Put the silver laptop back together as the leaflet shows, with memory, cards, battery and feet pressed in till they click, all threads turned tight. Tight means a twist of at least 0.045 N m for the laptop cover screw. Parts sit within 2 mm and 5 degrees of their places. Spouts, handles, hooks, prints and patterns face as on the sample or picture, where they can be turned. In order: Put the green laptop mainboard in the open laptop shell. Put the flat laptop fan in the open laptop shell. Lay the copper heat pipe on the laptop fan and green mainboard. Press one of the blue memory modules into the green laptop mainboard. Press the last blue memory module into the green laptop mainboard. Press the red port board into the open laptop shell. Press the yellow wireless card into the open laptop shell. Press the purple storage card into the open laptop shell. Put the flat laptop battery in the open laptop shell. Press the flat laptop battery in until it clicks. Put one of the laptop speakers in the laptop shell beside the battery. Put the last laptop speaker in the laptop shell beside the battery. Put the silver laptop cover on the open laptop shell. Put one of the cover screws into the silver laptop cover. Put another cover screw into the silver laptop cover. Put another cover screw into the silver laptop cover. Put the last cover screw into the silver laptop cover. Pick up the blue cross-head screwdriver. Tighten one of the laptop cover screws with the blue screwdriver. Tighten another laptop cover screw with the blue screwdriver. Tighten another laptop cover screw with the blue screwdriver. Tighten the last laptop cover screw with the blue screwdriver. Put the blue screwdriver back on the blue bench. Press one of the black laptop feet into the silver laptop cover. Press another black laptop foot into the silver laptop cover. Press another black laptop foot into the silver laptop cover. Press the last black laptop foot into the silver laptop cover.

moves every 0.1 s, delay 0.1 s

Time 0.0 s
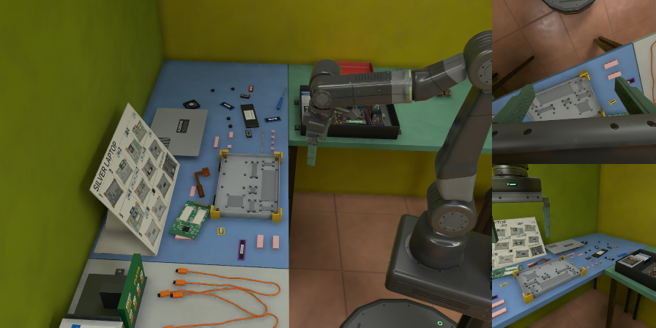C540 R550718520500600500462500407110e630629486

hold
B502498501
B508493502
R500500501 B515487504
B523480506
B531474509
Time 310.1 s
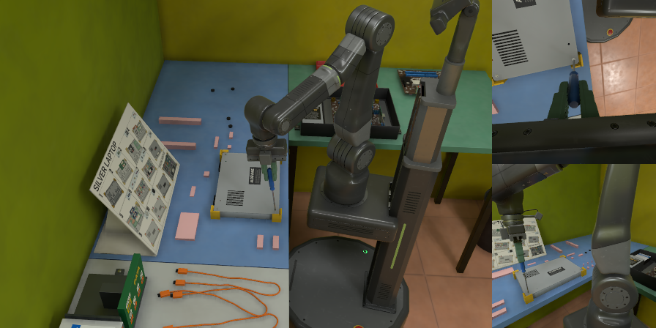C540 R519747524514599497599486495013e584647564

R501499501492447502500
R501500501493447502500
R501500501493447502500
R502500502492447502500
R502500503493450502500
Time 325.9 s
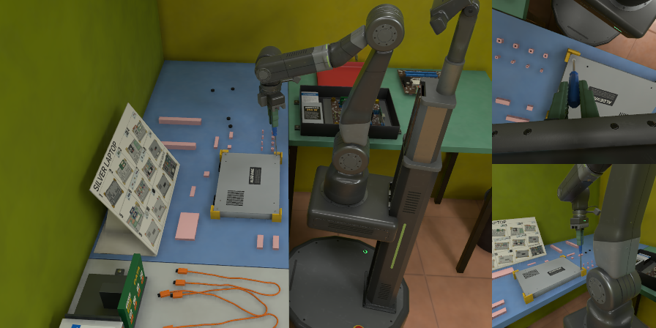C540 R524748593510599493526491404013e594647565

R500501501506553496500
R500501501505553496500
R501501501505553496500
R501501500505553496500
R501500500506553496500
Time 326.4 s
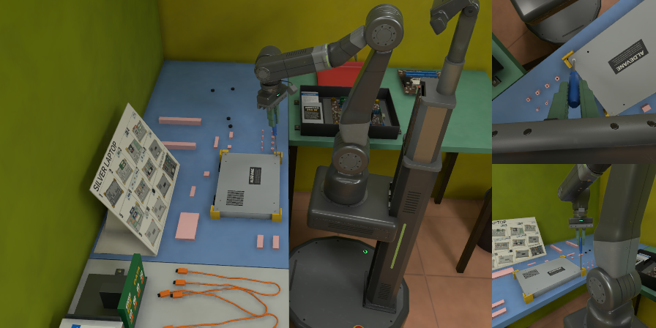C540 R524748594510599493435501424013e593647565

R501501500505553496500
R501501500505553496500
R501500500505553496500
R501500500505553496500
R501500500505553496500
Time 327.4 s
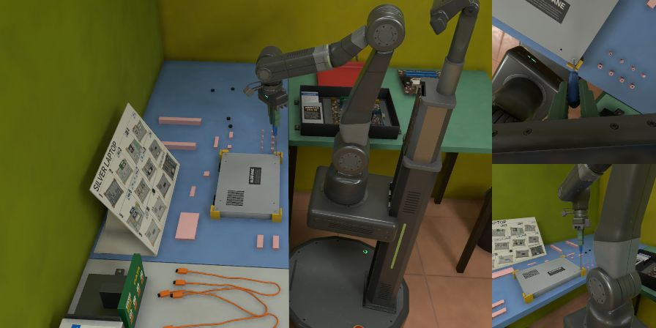C540 R525748593510599493455511589013e594647565

R500496501500507500500
R503496504497494503500
R506498506494486506500
R504500505494471507500
R501501502496456506500
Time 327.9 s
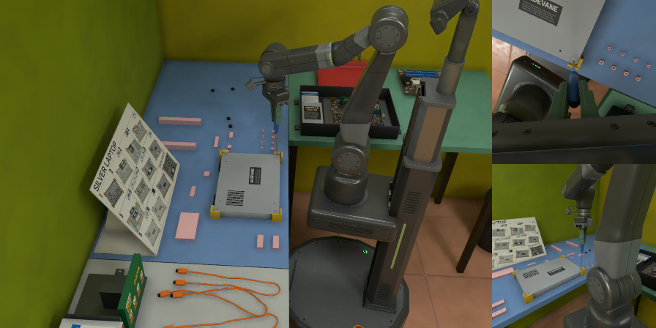C540 R527747595505599488455513588013e596647564

R499501500497449506500
R499500500497448506500
R499500501497448507500
R499500501497448507500
R499500500497448506500
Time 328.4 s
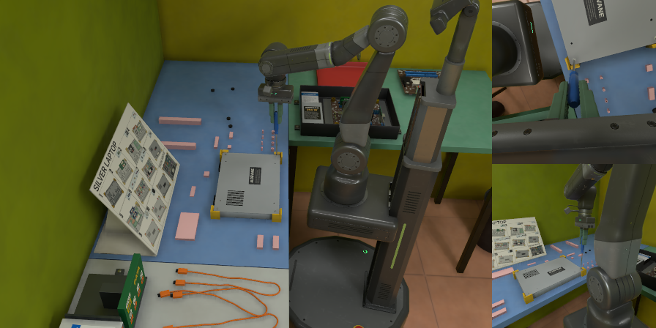C540 R526747596505599487401507515013e596647564

R499499499498448506500
R499500499498448507500
R500500499497448507500
R500500499497448506500
R499500500497448506500
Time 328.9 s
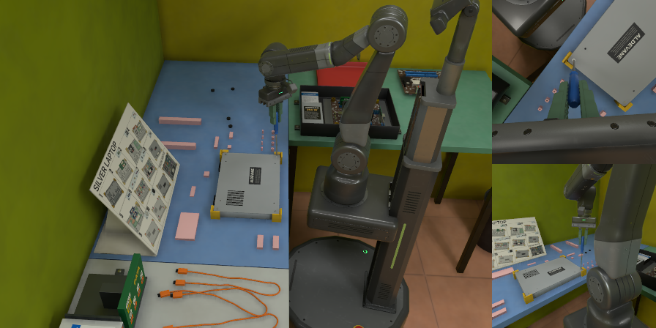C540 R526747595505599487431494428013e596647564

R499500500497448507500
R500500499497448507500
R501499498498447507500
R500499499498447506500
R500500499498448506500
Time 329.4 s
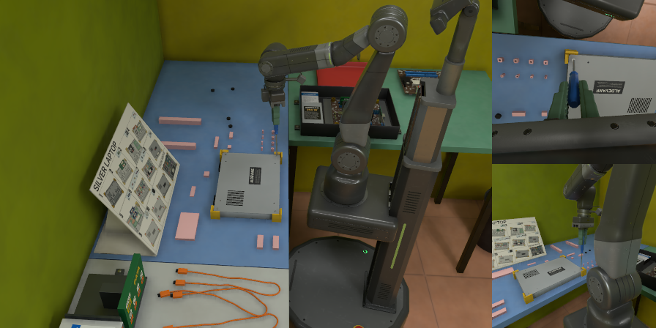C540 R526747595505599488521487403013e596647564

R500500499497448507500
R501500499497448507500
R501500500497448507500
R501500500498448506500
R501499500498448506500
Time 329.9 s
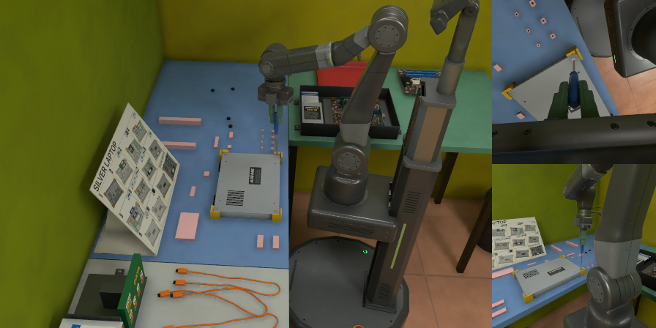C540 R526747595505599487592491463013e596647564

R502499500497448507500
R502500500497451506500
R502500500498469504500
hold
R500500500500498500500
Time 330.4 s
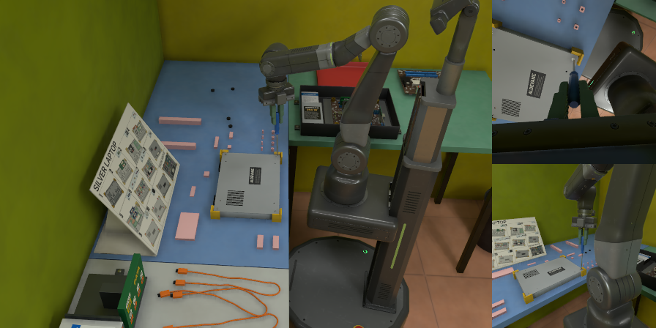C540 R527747595505599487593500537013e597647563

hold
hold
R499500500
hold
R499501500
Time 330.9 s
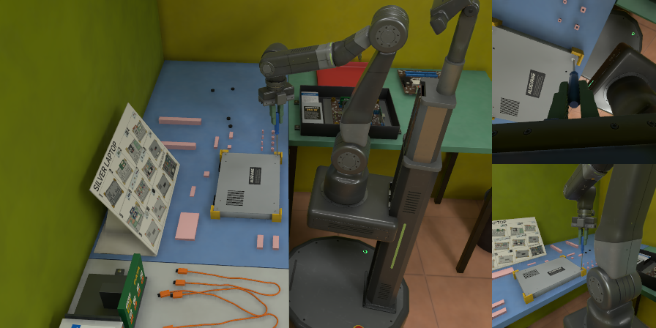C540 R527747595505599488593500537013e597647563

R499502500
R498502499
R496502498
R496502500
R499501503
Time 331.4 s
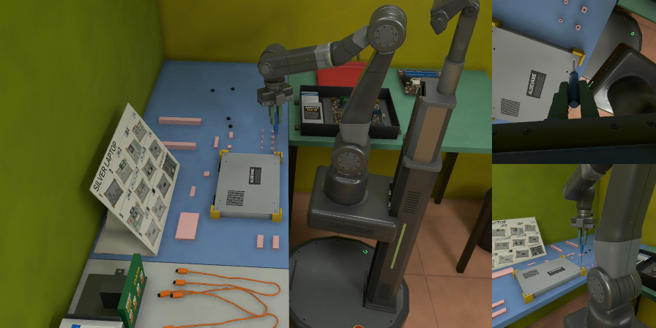C540 R526747594507599488593499537013e595647564

R501501504
R502501504
R501501501502504501500
R500501498503506500500
R500501498502505500500
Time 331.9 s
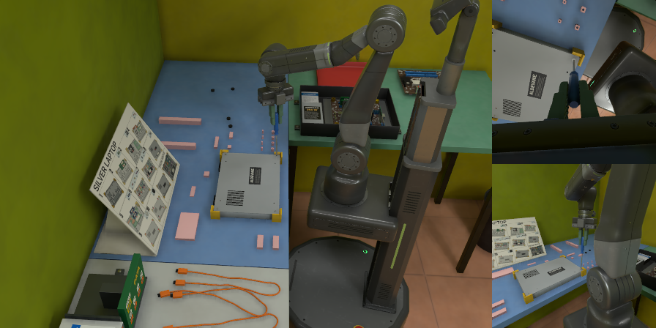C540 R526748595505599486594500534013e595647564

R500501499501502500500
hold
hold
R499501500501518498500
R499501500502538495500
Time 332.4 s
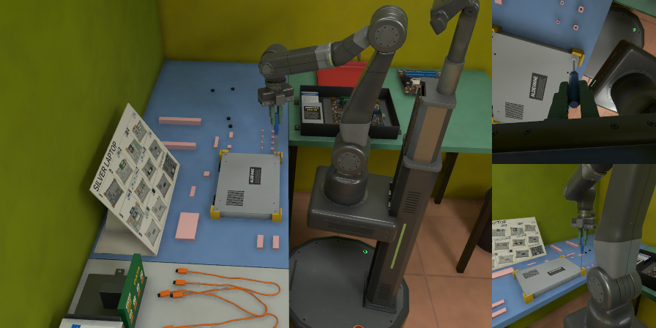C540 R526748595505599487596499529013e596647564

R499501500503548494500
R499501500503552494500
R499501500503554493500
R499501500503555493500
R499501500503554493500
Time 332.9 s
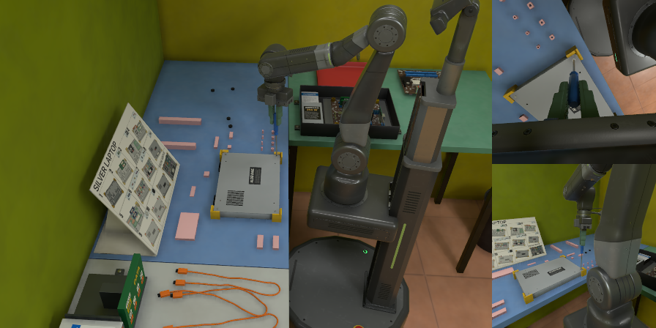C540 R526748595505599487581488442013e595647564

R499501501503554493500
R499501501503554493500
R500501501503555494500
R500501501503555494500
R500501501503554493500
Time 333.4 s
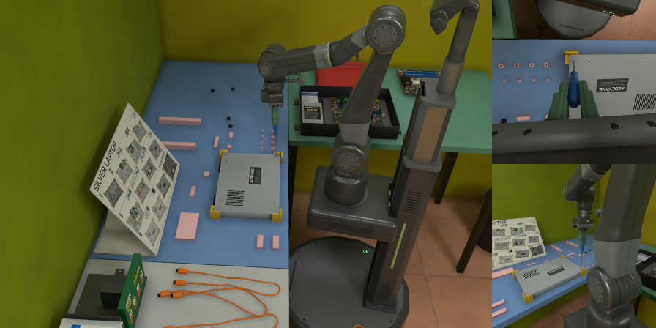C540 R526748595505599487494488401013e595647564

R500501501503554493500
R500501500503554494500
R501501500503554494500
R501501500503554494500
R501501500503555493500
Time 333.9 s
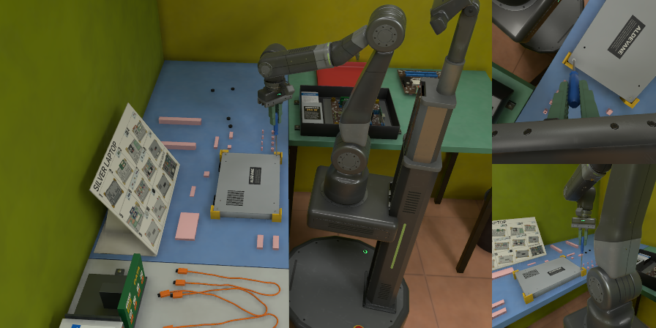C540 R526748595505599488413498451013e595647564

R500501500503555493500
R500501500503554493500
R501501500503554494500
R501501500503554494500
R501501499503554494500
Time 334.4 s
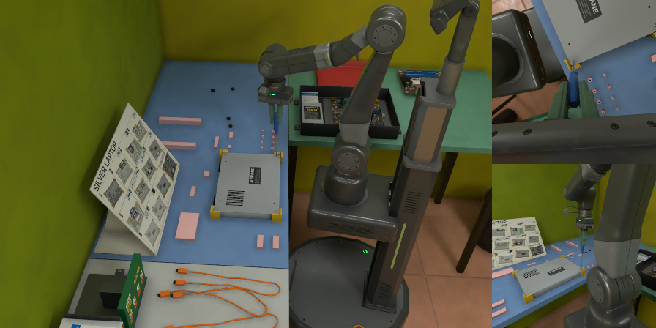C540 R526748595505599487412511547013e595647564

R500501499503554493500
R500500499503550494500
R500498499502531497500
R500496500501506500500
R499497500499477503500
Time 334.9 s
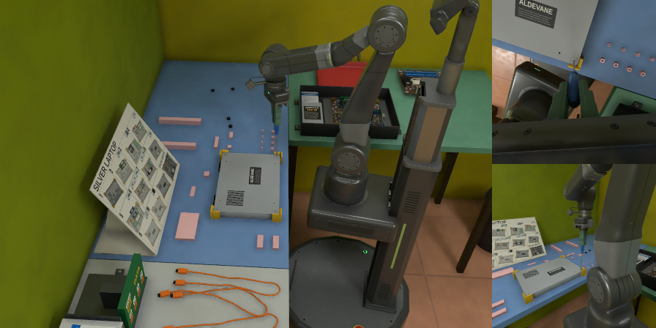C540 R527748595505599488470513594013e596647564

R499499501497457506500
R500500501497449506500
R500500501497447506500
R499500500497446507500
R499500500497447507500
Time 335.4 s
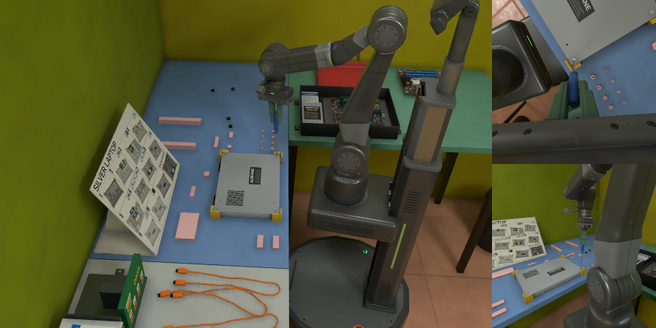C540 R526747596505599487410510542013e596647564

R499500500498447507500
R499500500498447507500
R499500499497447506500
R499500499497447506500
R499500499497446507500
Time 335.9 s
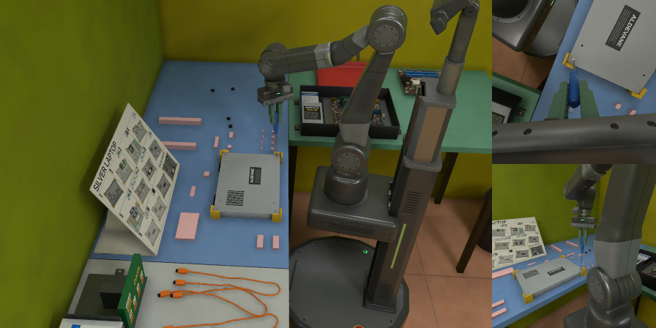C540 R526747595505599488415498448013e595647564

R500500499497446507500
R500500499497447507500
R500500499498447506500
R500499499498447507500
R500499499497446507500
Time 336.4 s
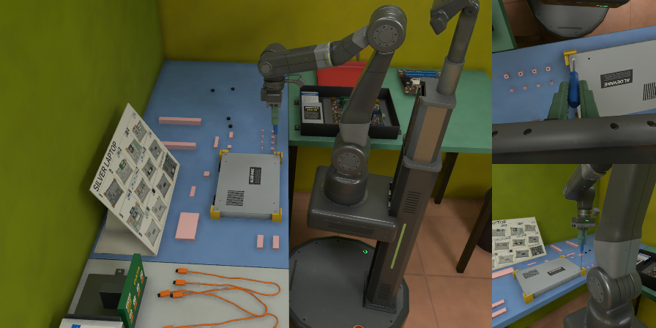C540 R525747595505599488497488401013e595647564

R500500500497446507500
R500500500497447506500
R501500499498447506500
R501500499498447507500
R501500499497446507500
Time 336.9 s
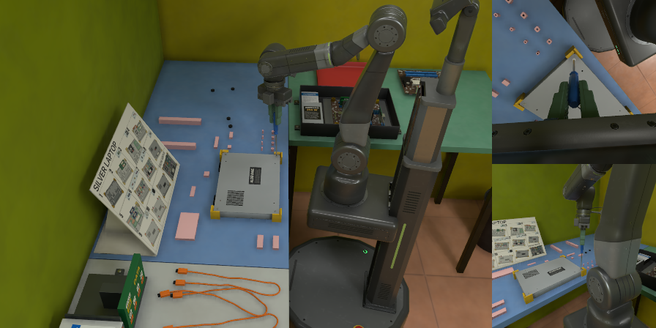C540 R526747595505599488582489444013e595647564

R501499500497446507500
R502499500497447507500
R503500500497451506500
R501502500498468504500
R500503500
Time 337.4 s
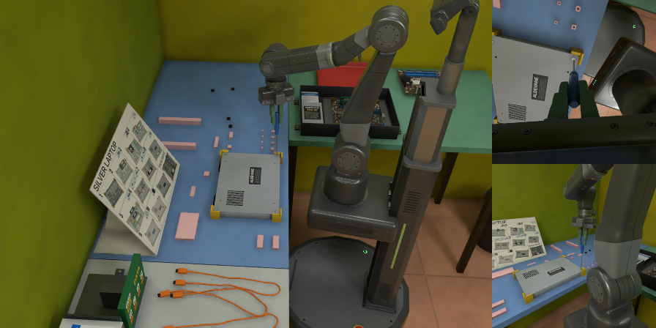C540 R527747595505599487594499533013e596647563

R498502499
R496502498
R496502500
R498501503
R501501504
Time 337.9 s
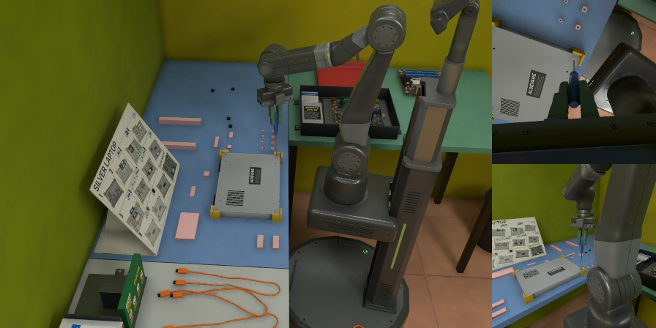C540 R526748595506599487593499538013e595647564

R502501504
R501501501502504500500
R500501498503507499500
R499501498
R500501499501502500500
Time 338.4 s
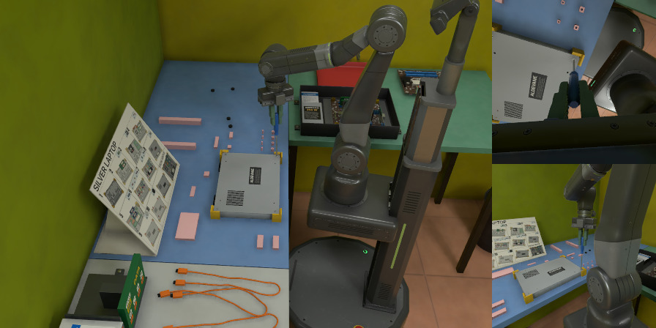C540 R526748595505599487595499532013e595647564

hold
hold
R499501500501519498500
R499501500502538495500
R499501500503548494500
R499501500503552494500
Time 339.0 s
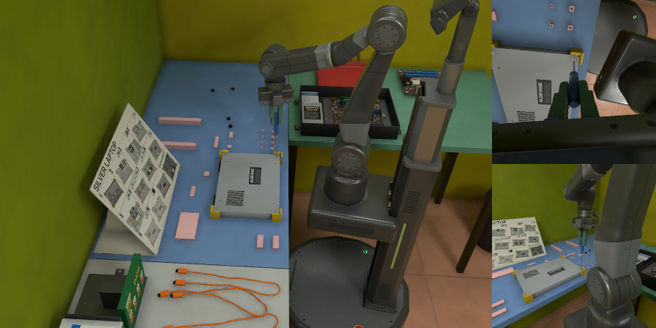C540 R526748595505599487600495506013e595647564

R499501500503555493500
R499501500503555493500
R499501500503555493500
R499501501503555493500
R499501501503555493500
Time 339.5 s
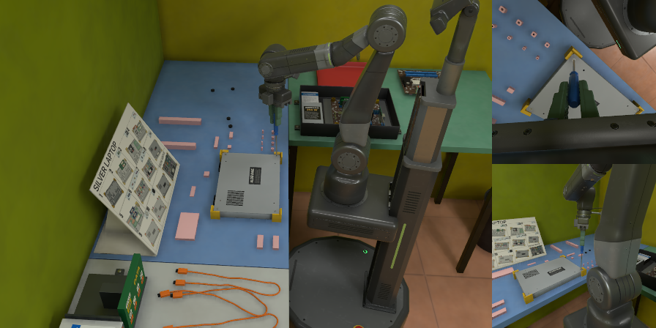C540 R526748595505599487560487421013e595647564

R499501501503555493500
R500501501503555493500
R500501501503554493500
R500501500503554494500
R500501500503555493500
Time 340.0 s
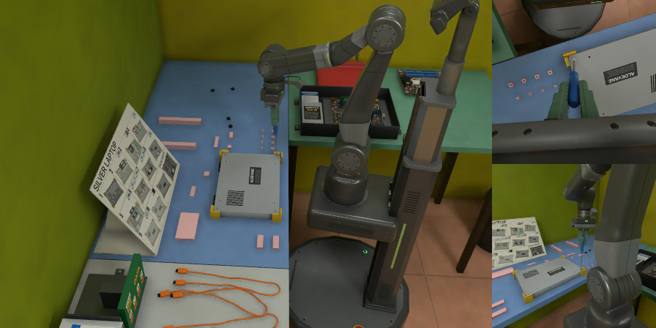C540 R525748595505599487465490407013e594647564

R500501500503555493500
R501501501503555494500
R501501500503555494500
R501501500503555494500
R500501500503554493500
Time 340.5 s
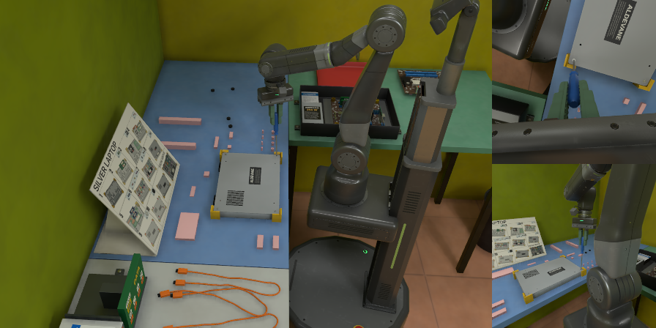C540 R526748596505599487402502479013e595647564

R500501500503554493500
R500501499503555493500
R501501499503555494500
R501501499503554494500
R500500499503550494500
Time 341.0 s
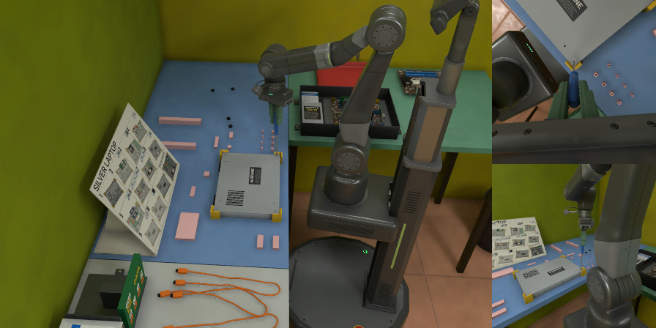C540 R526748595505599487430513570013e595647564

R499499499502531496500
R500497500501506500500
R500496501499478503500
R499498501498458506500
R499500500497448507500
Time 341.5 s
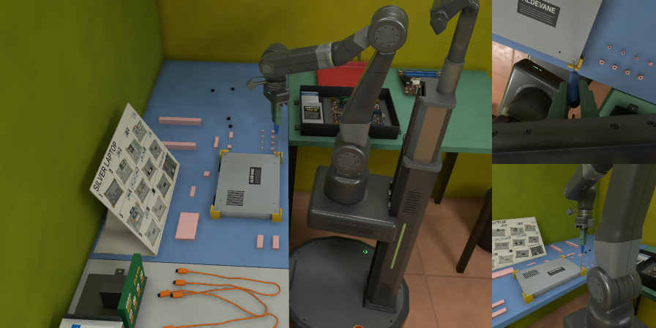C540 R527747595505599488457513589013e596647563

R499500500497447506500
R499500500497447506500
R499500500497447506500
R500500500497446507500
R499500500497446507500
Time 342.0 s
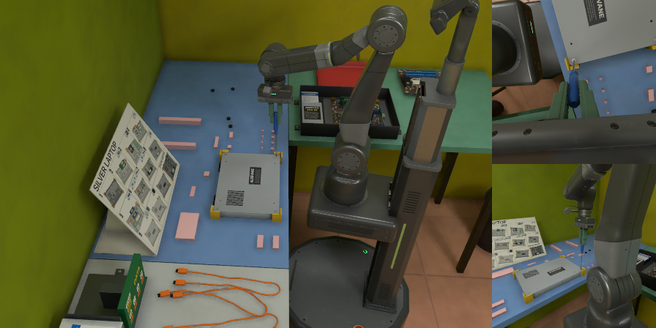C540 R526747595505599487401507514013e595647564

R499500500497447507500
R499500500497447507500
R500500499498447507500
R500500499498447506500
R500499499498446506500
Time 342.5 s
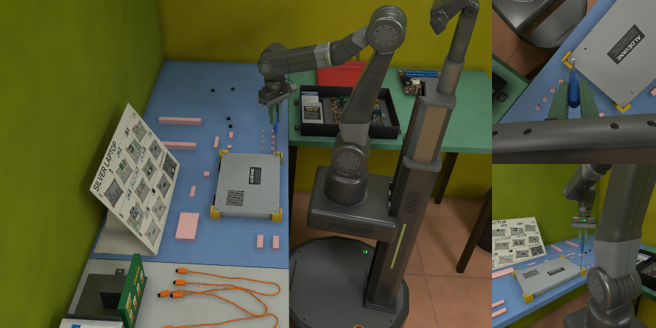C540 R526747595505599487434494425013e595647564

R499500499497446507500
R500500499497447507500
R500500499497447506500
R500499499497446506500
R500500499497446507500
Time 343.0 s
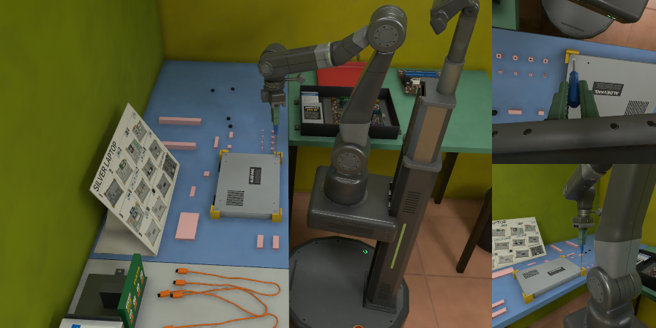C540 R525747595505599488527487405013e595647564

R501500499497447507500
R501500500497447507500
R501499500497447507500
R501500500498447507500
R502500500498447507500
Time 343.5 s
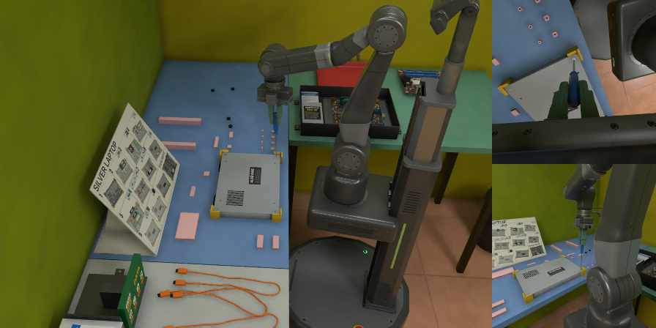C540 R526747595505599487595491471013e596647564

R502500500497450506500
R502501500498468504500
R500503500
R498502499
R495502498500500500500
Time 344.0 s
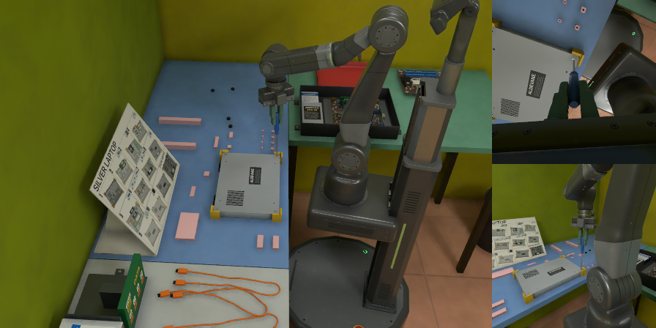C540 R527748595505599487593500537013e596647564

R496502500
R499502503
R501501504
R502501504
R501500501502504500500
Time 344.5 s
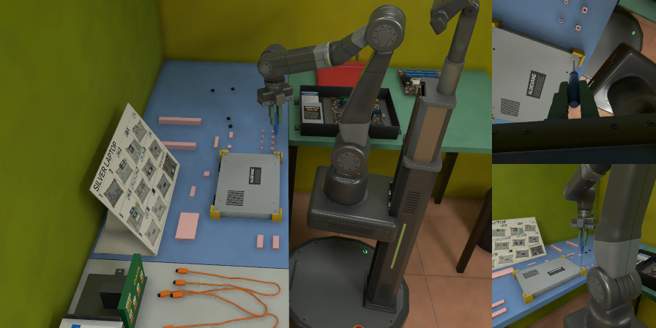C540 R526748595506599486593500537013e595647564

R500501498503507499500
R499501498
R499501499501502500500
hold
R500501500
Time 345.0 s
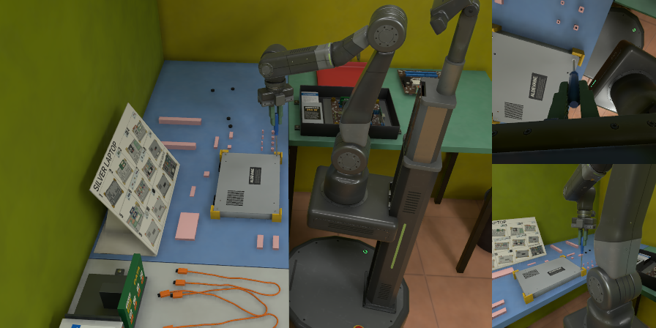C540 R526748595505599487595499532013e595647564

R500501500501504500500
R499501500501519498500
R499501500502536496500
R499501500503547494500
R499501500503552494500
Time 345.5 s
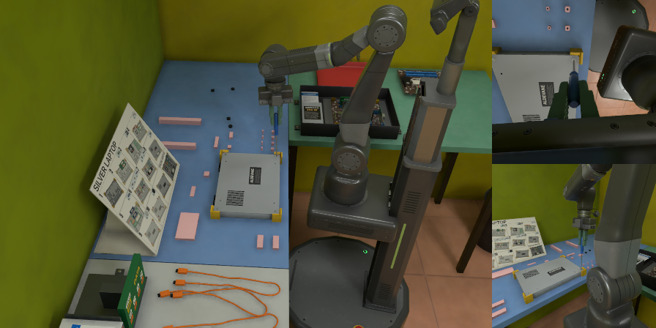C540 R526748595505599487600494497013e595647564

R499501500503554493500
R499501500503555493500
R499501500503555493500
R499501501503555493500
R499501501503555493500
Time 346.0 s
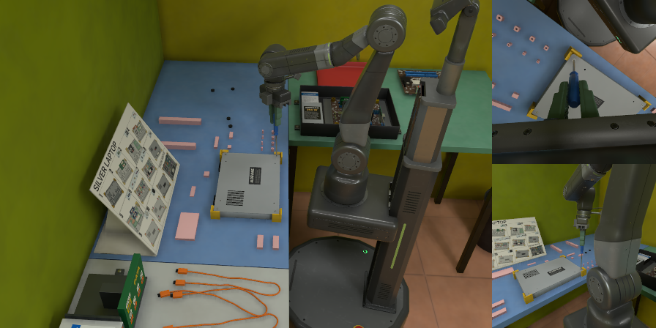C540 R526748595505599487552487415013e595647564

R500501501503555493500
R500501500503555493500
R500501500503554493500
R500501500503554493500
R500501501503555494500
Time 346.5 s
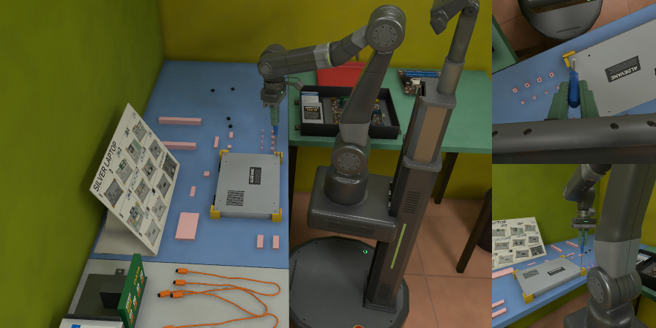C540 R526748595506599488456491411013e595647564

R501501501503555494500
R500501500503554494500
R500501500503554493500
R500501500503554493500
R501501500503555494500
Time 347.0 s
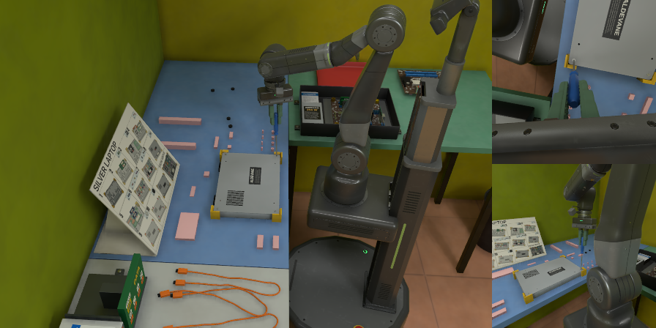C540 R526748595506599488401504489013e595647564

R501501500503555494500
R501501500503555494500
R500501499503554493500
R500501499503554493500
R500500499503550494500
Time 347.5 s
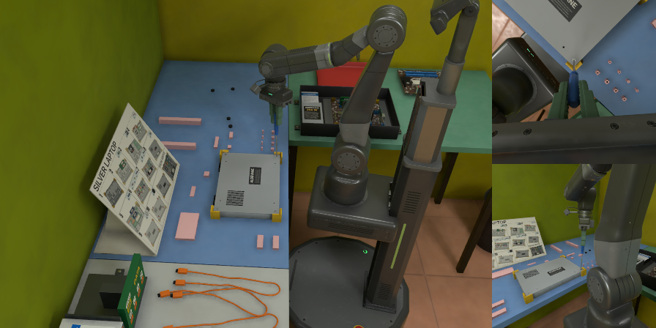C540 R526748595505599487438513577013e595647564

R500499499502531497500
R500497500501506500500
R499496501499478503500
R499498501498457506500
R499500500497448506500
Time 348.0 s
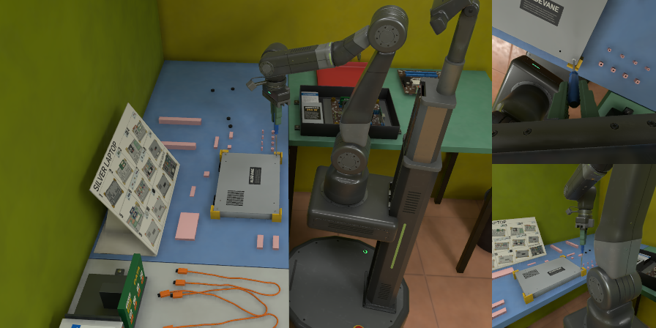C540 R526747595505599488449513585013e596647563

R500500500497447506500
R499500500497447507500
R499500500497447507500
R499500500497446506500
R499500500498446506500
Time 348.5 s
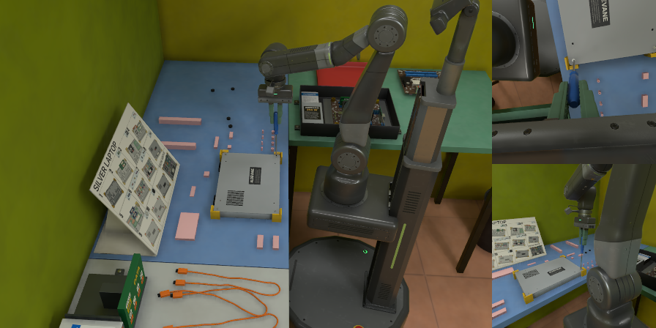C540 R526747595505599487400506504013e596647564

R499500500497447507500
R500500499497447507500
R500500499497447507500
R500500499497446507500
R499499500497446507500
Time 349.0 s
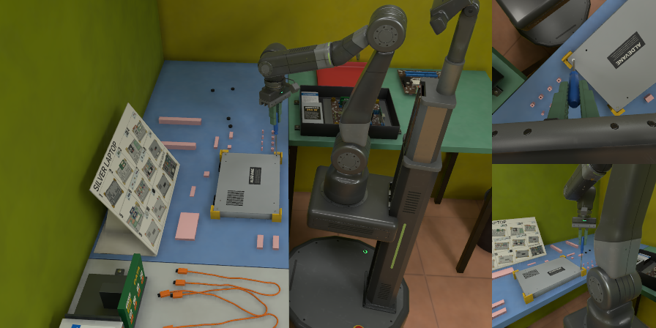C540 R526747595505599487442492419013e595647564

R499499499498447506500
R500500499498447506500
R501500499497447507500
R501500499497447507500
R501500499497446507500
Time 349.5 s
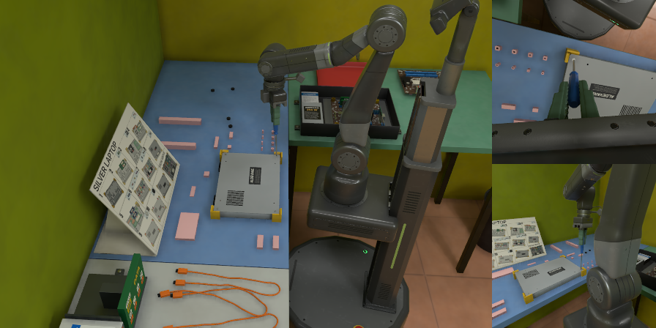C540 R526747595505599487536486408013e595647564

R500500499498446507500
R500500500498447507500
R501499500497447507500
R501499500497447506500
R501500500497447507500
